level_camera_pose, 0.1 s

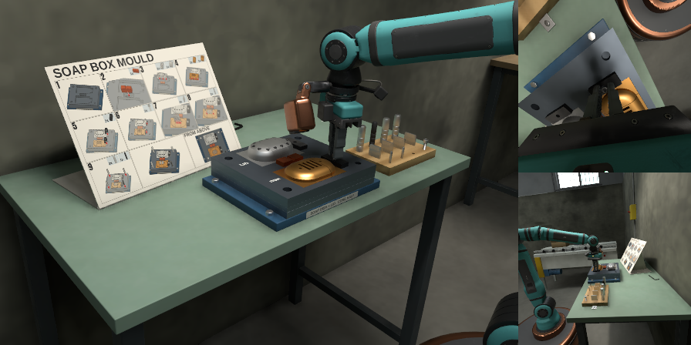R 182 419 1023, 1 100 0, 32 0 -95, 12. Camera 1332, 1 42 91, 100 -3 0
R546605506501600500532500405012

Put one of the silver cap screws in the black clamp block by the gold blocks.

R545605506500600500470500405000
